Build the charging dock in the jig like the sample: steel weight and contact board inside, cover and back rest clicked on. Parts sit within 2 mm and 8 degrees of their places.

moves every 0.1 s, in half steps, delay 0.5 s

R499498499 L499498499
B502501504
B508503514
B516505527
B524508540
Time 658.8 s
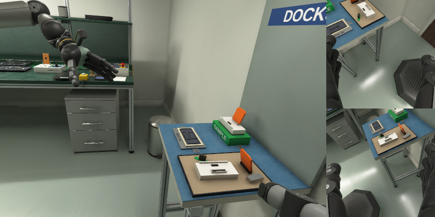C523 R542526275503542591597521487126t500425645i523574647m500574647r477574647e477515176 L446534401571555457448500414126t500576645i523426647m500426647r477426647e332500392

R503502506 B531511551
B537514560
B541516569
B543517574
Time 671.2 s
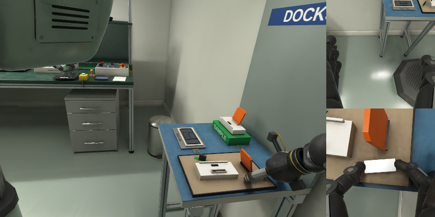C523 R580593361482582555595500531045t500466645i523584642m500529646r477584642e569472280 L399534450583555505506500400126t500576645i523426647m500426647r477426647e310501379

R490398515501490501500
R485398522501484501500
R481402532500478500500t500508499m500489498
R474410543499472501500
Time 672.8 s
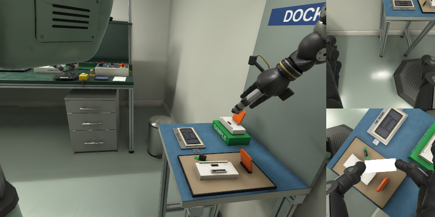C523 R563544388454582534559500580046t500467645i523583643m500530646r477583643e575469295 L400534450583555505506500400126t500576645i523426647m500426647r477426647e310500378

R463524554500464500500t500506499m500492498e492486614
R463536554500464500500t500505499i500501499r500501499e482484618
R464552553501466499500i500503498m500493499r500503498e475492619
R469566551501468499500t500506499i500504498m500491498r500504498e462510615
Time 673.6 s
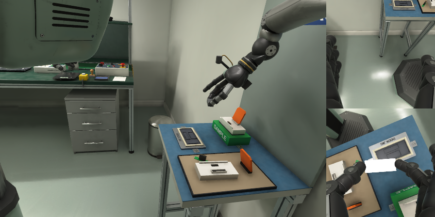C523 R546551412442582504509501600046t500467645i523580644m500530646r477580644e574469342 L399534450583555505506500400126t500576645i523426647m500426647r477426647e310500378

R496572504
R499558501501498499500t500505499i500501499m500492498r500501499
R500538500i500503499r500503499
R499522499i500503498r500503498
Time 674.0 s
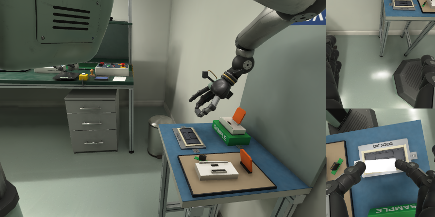C523 R541569421443582492488501599045t500467645i523582643m500530646r477582643e564477362 L399534450583555505506500400126t500576645i523426647m500426647r477426647e310501378

R500512497m500491498
R500506497t500506499i500499500m500490498r500499500
Rt500507499i500498501m500489498r500498501
Ri500497502r500497502
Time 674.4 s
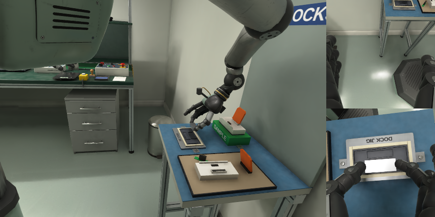C523 R540584423443582490484501599046t500467645i523581644m500530646r477581644e557485369 L399534450583555505506500400126t500576645i523426647m500426647r477426647e310501378

Ri500497502m500490498r500497502
Rt500506499m500491498
Ri500501500m500492498r500501500
Rt500505499i500503499m500493499r500503499
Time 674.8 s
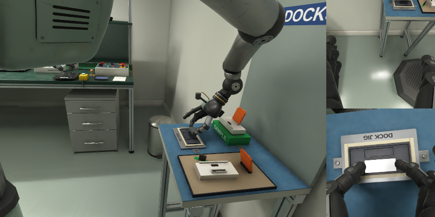C523 R539587423444582491485501599046t500467645i523583642m500530646r477583642e556486369 L399534450583555505506500400126t500576645i523426647m500426647r477426647e310501378

Ri500504498r500504498
R502498496i500503498r500503498
Rm500492498
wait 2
R497500494
R496504493501500501500
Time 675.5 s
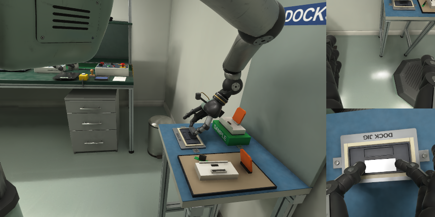C523 R540587423444582491485501599046t500467645i523583643m500531647r477583643e556486369 L399534450583555505506500400126t500576645i523426647m500426647r477426647e310501378

R496506493t500506499i500499500m500491498r500499500
R497508494i500498501r500498501
R499506496
R500504497
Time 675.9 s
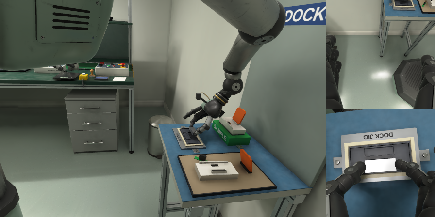C523 R540587422444582491485501599046t500467645i523584642m500530646r477584642e556486369 L399534450583555505506500400126t500576645i523426647m500426647r477426647e310501378

R500502497
hold
hold
hold
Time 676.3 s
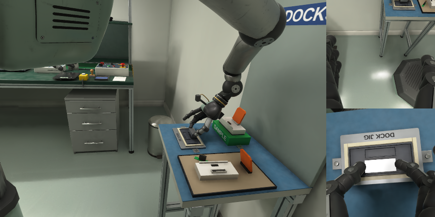C523 R539589422443582491485500599046t500467645i523583642m500530646r477583642e556487369 L399534450583555505506500400126t500576645i523426647m500426647r477426647e310501378

R501500499501498499500
hold
R499500499
R499502499503500500500
R500502497
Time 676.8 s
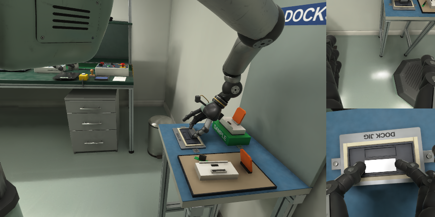C523 R539590422443582491485500599046t500467645i523582643m500530646r477582643e556488369 L399534450583555505506500400126t500576645i523426647m500426647r477426647e310501378

R502502496
R500502497
R500502497
R500502497i500501500r500501500
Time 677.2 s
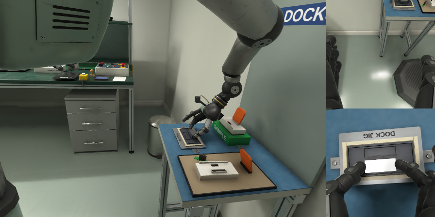C523 R539591422444582491484499599046t500467645i523582643m500530646r477582643e556488369 L399534450583555505506500400126t500576645i523426647m500426647r477426647e310501378

hold
hold
Rt500504499m500494499
R500500497t500501500m500498500
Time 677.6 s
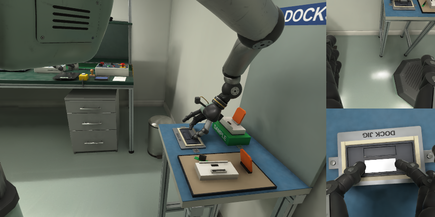C523 R539591422444582492484499599046t500467645i523582643m500530646r477582643e556489369 L399534450583555505506500400126t500576645i523426647m500426647r477426647e310501378

R500498497t500499500m500501500
hold
Rt500499500m500501500
Rt500499500m500501500
Rt500497500m500503500
Rt500493500i500506496m500507500r500506496
Rt500493500i500512492m500507500r500512492
Rt500495500i500513491r500513491
Ri500512492m500503500r500512492
Ri500508494r500508494
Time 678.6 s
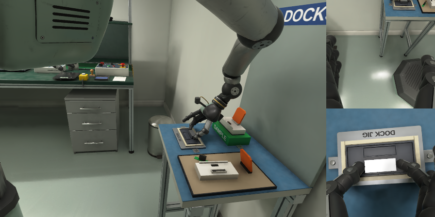C523 R539591422444582492484499599050t500465645i523583643m500533647r477583643e556489369 L399534450583555505506500400126t500576645i523426647m500426647r477426647e310501378

Ri500506495r500506495
hold
Ri500504496
Ri500504496
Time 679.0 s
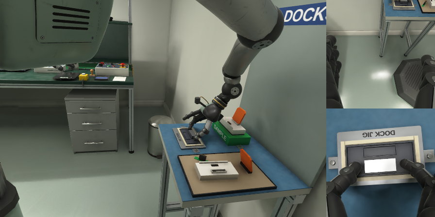C523 R539591422444582492484499599062t500459645i523596634m500539647r477596634e556489369 L399534450583555505506500400126t500576645i523426647m500426647r477426647e310501378

hold
R500496497
R500488497
R500478497
R500466492503496497500
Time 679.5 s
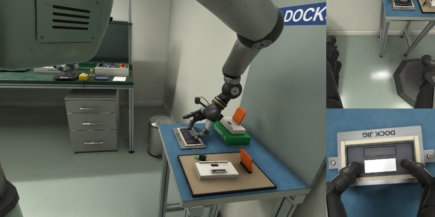C523 R539591422444582492484499599063t500459645i523600632m500540647r477602629e556489369 L399534450583555505506500400126t500576645i523426647m500426647r477426647e310501378

R501458483507492493500
R501468472515486489500e544464448
R501482463519480485500
R500492459520476481500
R500494459522476480500
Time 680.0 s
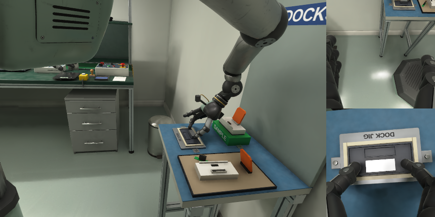C523 R539586421445583492482497598063t500459645i523600632m500540647r477602629e559486366 L399534450583555505506500400126t500576645i523426647m500426647r477426647e310501378

R500496456522476480500
R500498456519478479500
R500498456519478479500
R502498455518478478500
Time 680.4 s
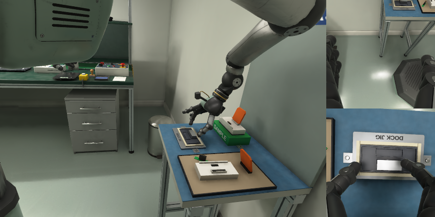C523 R540583415455589496469489594063t500459645i523600632m500540647r477602629e568479354 L399534450583555505506500400126t500576645i523426647m500426647r477426647e310500378

R502498455516478477500
R500498453515476475500
R500498453515476475500
R502498455515476475500
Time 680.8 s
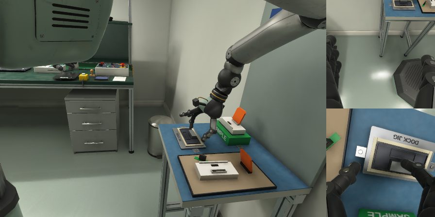C523 R540582406470595504450481585063t500459645i523600632m500540647r477602629e574476340 L399534450583555505506500400126t500576645i523426647m500426647r477426647e310500378

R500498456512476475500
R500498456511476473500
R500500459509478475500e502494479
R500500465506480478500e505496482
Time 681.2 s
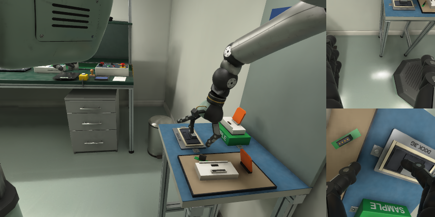C523 R541582397487598512433483572063t500459645i523600632m500540647r477602629e576474330 L399534450583555505506500400126t500576645i523426647m500426647r477426647e310500378

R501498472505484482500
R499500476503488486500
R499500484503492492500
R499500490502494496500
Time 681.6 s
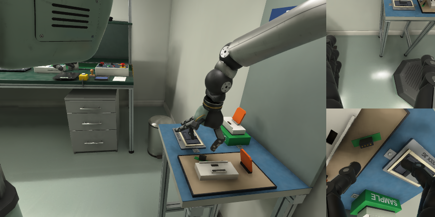C523 R541582388503598519419491558063t500459645i523600632m500540647r477602629e577473323 L399534450583555505506500400126t500576645i523426647m500426647r477426647e310500378

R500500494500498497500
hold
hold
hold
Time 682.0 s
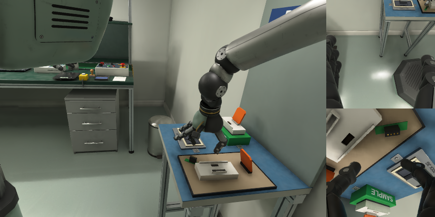C523 R541582383512597523413499550063t500459645i523600632m500540647r477602629e577473320 L399534450583555505506500400126t500576645i523426647m500426647r477426647e310500378

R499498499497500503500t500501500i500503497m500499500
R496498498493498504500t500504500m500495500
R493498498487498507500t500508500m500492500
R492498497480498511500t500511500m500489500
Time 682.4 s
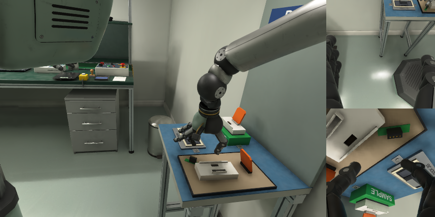C523 R542582383513596523413500549063t500459645i523600632m500540647r477602629e577473319 L399534450583555505506500400126t500576645i523426647m500426647r477426647e310500378

R489498497474498513500t500508500m500493500
R487498498470498515500t500510498i500502498m500485497r500498502
R486498497468498516500t500501500i500504497m500499500r500501500
R486498497468498516500t500503500m500498500e488494560
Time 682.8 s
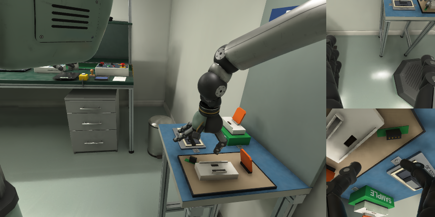C523 R541582383510598518412500548057t500461645i523599632m500536647r477602629e577473323 L399534450583555505506500400126t500576645i523426647m500426647r477426647e310500378

R486498497468498516500t500507499i500503497m500491498r500499501e484498565
R486498497468498516500t500521494i500498501m500470489r500496503e482500560
R486500497473498515500t500501500i500501499m500501501r500501499
R489500497477498513500
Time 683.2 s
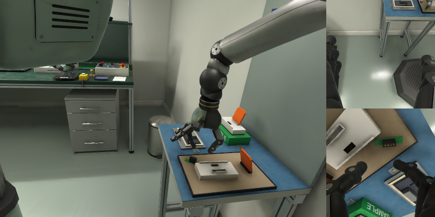C523 R538582382499600497412500547035t500471644i523599633m500524645r477602630e576472334 L399534450583555505506500400126t500576645i523426647m500426647r477426647e310500378

R492500497480500511500
R493500498484500509500
R496500498490500507500
R497500497
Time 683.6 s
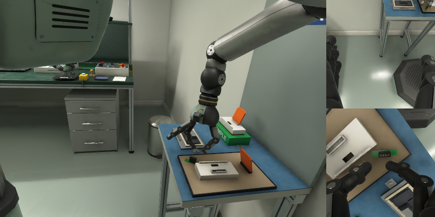C523 R534582381488596475411500545009t500482642i523600631m500508641r477598633e572472346 L399534450583555505506500400126t500576645i523426647m500426647r477426647e310501378

hold
R500498497500498500500
hold
R500500497500500500500
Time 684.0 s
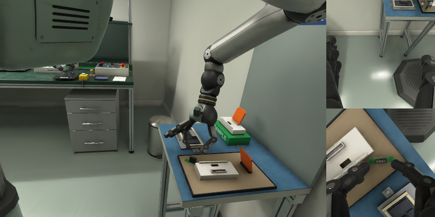C523 R533582381481591463411500545033t500473644i523603629m500525647r477601631e570474352 L399534450583555505506500400126t500576645i523426647m500426647r477426647e310501378

R500500497
hold
R500504497
R500512497
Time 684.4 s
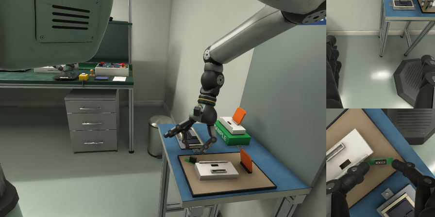C523 R533582380481591463410500544034t500473644i523603629m500525647r477601630e569474353 L399534450583555505506500400126t500576645i523426647m500426647r477426647e310501378

R500520497
R500526497500502500500
R502528496
R502526496501500499500
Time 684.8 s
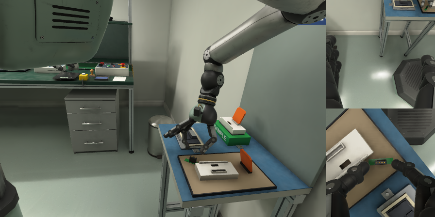C523 R532583380481591463410500544034t500473644i523603629m500525647r477601630e569474353 L399534450583555505506500400126t500576645i523426647m500426647r477426647e310501378

R500520497
R499514499
R499508499
R500504497
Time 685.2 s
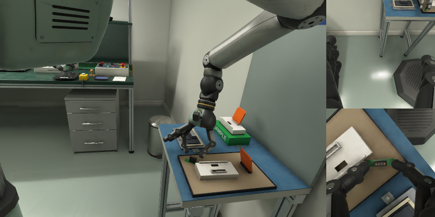C523 R533588380481591462411500545034t500473644i523603629m500525647r477601630e568478354 L399534450583555505506500400126t500576645i523426647m500426647r477426647e310501378

R500502497
hold
hold
Rt500501500m500498500
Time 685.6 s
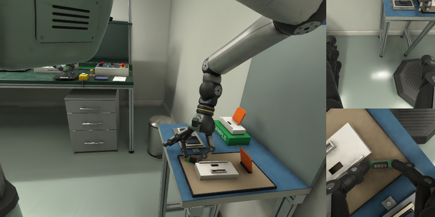C523 R532591380481591463411500545034t500473644i523603629m500525647r477601630e568480354 L399534450583555505506500400126t500576645i523426647m500426647r477426647e310501378

Rt500504500m500495500
Rm500495500
Rt500504501m500495500
Rt500504501m500496500
Rt500504500m500497500
Rt500504499m500494498r500501499
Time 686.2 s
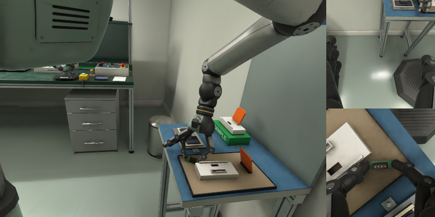C523 R532592380481591463411500545032t500474644i523603629m500523647r477601630e568480354 L399534450583555505506500400126t500576645i523426647m500426647r477426647e310501378

Rt500515494i500496504m500477490r500499501
Rt500524489i500494505m500465481r500496504
Rt500524489i500494505m500466481r500493506
Rt500523490i500494505m500468483r500492506
Rt500521491i500494505m500469484
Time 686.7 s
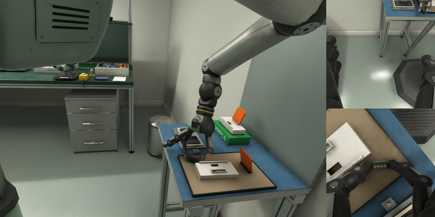C523 R532592380481591463411500545022t500479645i523603629m500518647r477601630e568480354 L399534450583555505506500400126t500576645i523426647m500426647r477426647e310501378

Rt500520491i500493505m500470484r500494504
Rt500519492i500494504m500471485r500494504
R500490497m500471486r500493504
R501478499i500495503m500472486
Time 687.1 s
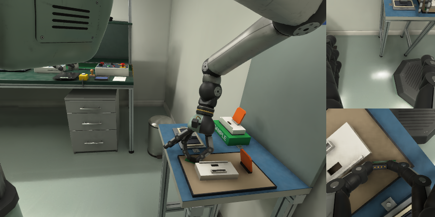C523 R532592380481591463411500545017t500481644i523597634m500516646r477596635e568480354 L399534450583555505506500400126t500576645i523426647m500426647r477426647e310501378

R501462501506496500500i500495503r500496502
R500452503513490499500t500518492i500495503r500496502
R498454504520484498500t500518493r500496502e518462469
R497464508526480498500e517468468
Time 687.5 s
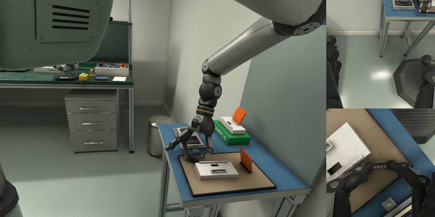C523 R532592380481591463411500545018t500481644i523590639m500516646r477589640e568479354 L399534450583555505506500400126t500576645i523426647m500426647r477426647e310501378

R498474510530478497500i500498501r500497501e517472462
R500482511528476495500e514482465
R498490510527476494500m500473487r500497501
R498494510529476492500
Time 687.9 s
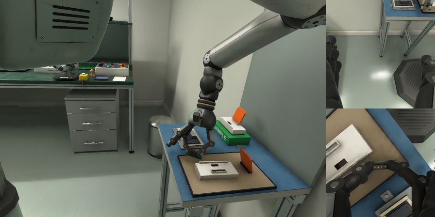C523 R532583381484593468409498540018t500481644i523585642m500516646r477583643e571473349 L399534450583555505506500400126t500576645i523426647m500426647r477426647e310500378

R498496510527476491500i500498501
R497498511526476490500t500517493
R498500513524474488500
R500500511524474488500
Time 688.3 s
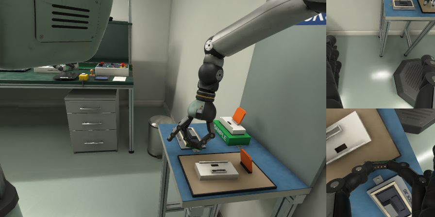C523 R532578384491599486403494523018t500480644i523583643m500516646r477579644e574469342 L399534450583555505506500400126t500576645i523426647m500426647r477426647e310500378

R500500511523474487500
R498500510520472487500
R498500513519472485500
R498500513518472484500e500504494
